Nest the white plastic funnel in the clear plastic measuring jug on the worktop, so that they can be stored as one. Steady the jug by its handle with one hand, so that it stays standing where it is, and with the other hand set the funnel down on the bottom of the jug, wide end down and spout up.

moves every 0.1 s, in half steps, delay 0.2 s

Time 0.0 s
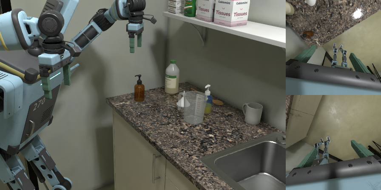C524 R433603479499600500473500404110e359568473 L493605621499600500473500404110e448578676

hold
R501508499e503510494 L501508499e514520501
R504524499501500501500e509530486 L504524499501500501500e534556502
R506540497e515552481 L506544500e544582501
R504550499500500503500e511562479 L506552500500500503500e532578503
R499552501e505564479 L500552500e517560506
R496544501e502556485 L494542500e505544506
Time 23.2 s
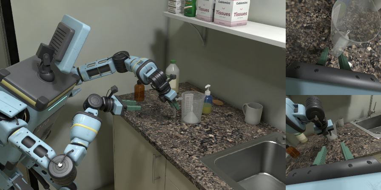C524 R495658573587523544544505410046e427686486 L545679610546584528554499416033e473632656

L500500500500500500495
hold
L500500500500500500495
hold
hold
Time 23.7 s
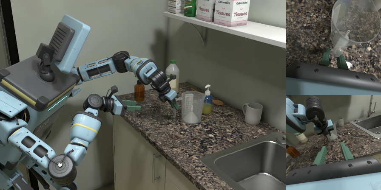C524 R495658573587523544544505410046e427686486 L545679610546584528554499416023e473632656

hold
L500500506500508500500
L501498513500518500500
L500498521500526500500
L502498526500532500500
L503498527501536499500
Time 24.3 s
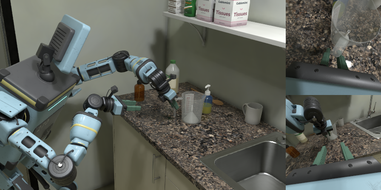C524 R495658573587523544544505410046e427686486 L545679611548584525548499412022e473632660

L506498527501536499500
L509498527500536500500
L510498526499536499500
L510500526499534499500
L513500526500534500500e484504539
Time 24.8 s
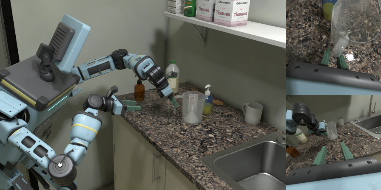C524 R495658573587523544544505410046e427686486 L546679618553584509517499402022e470633675

L514498525501536499500e486506535
L514498525501536499500
L516500523500534500500
L519500521499530499500
L513500515500524500500
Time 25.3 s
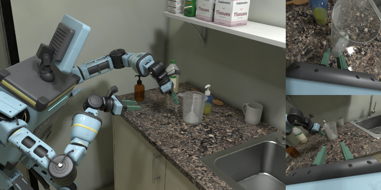C524 R495658573587523544544505410046e427686486 L549679625553584491484499401022e466636685

L509498510500516500500
L504498504501508499500
hold
hold
L500500500
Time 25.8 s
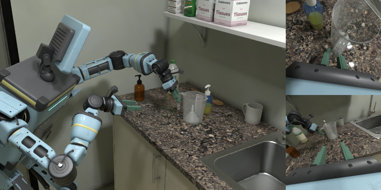C524 R495658573587523544544505410046e427686486 L552679629550584480465499406022e465639688

L500500500499500499524
hold
hold
hold
L499498501
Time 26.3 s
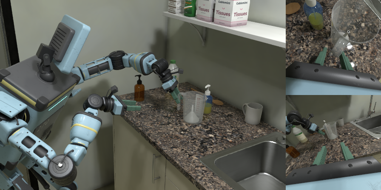C524 R495658573587523544544505410046e427686486 L552679629551584480465499406046e465639689

L490482504
L480462508
L467440514
L457428515
L448420512
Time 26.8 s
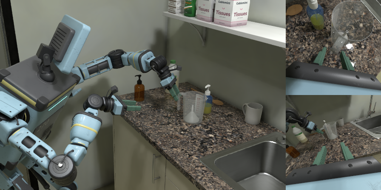C524 R495658573587523544544505410046e427686486 L549673630551584480465499406046e464638690

L443422506e475468520
L442426504e475466517
L446434503e482480513
L460452501e493496507
L474468502e497498503
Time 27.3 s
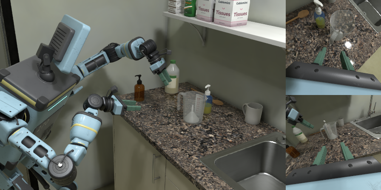C524 R495658573587523544544505410046e427686486 L535652632551584480465499406046e457630696

L487484501
hold
hold
hold
hold
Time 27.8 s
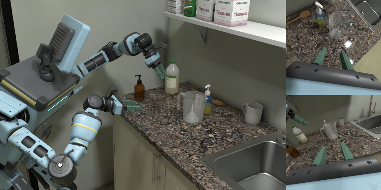C524 R495658573587523544544505410046e427686486 L530646632551584480465499406046e455629698

hold
hold
hold
hold
hold
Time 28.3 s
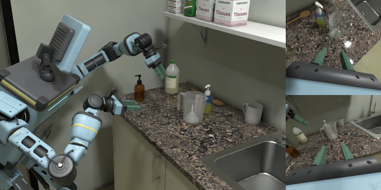C524 R495658573587523544544505410046e427686486 L530646632551584480465499406046e455629698

hold
hold
hold
hold
hold
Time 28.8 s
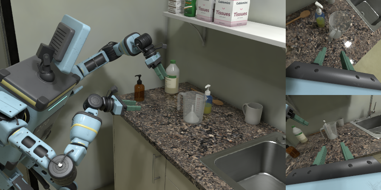C524 R495658573587523544544505410046e427686486 L530646632551584480465499406046e455629698

done
